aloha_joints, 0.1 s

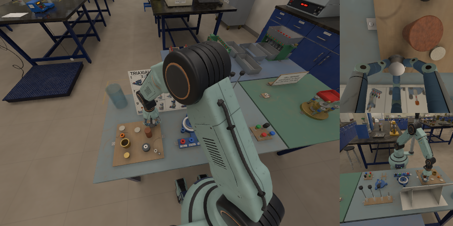R joints -29 35 100 -6 38 -27, 431 248 39, 0 1 -100, 50 87 1, 32, tips 0 -24 146, 22 13 146, -20 12 146. Torso joints 272. Base. Camera 44 198 683, 56 -9 -82, -16 -99 0
[-0.498, 0.612, 1.750, -0.101, 0.656, -0.478, 0.23, 0.000, -0.024, 0.146, 0.022, 0.013, 0.146, -0.020, 0.012, 0.146, 0.272, 0.000, 0.000, 0.000]

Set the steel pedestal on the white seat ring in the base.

[-0.499, 0.604, 1.751, -0.100, 0.662, -0.479, 0.12, 0.000, -0.014, 0.142, 0.008, 0.005, 0.140, -0.007, 0.004, 0.140, 0.272, 0.000, 0.000, 0.000]
